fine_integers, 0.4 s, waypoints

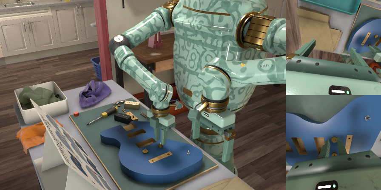R 316 48 86, 1 0 -100, -21 98 0, 24. L 354 352 264, 0 -1 -100, -1 -100 1, 110. Base. Camera 818 800 733, -44 -78 -44, -86 51 -3
31585,4770,8626,-3367,31164,-24,2421,35357,35204,26417,31340,-148,2,11000,0,0,0

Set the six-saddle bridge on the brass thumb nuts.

28828,-2239,10489,-8988,30051,27,2421,35325,35138,26396,31419,13,-11,11000,16,23,-5
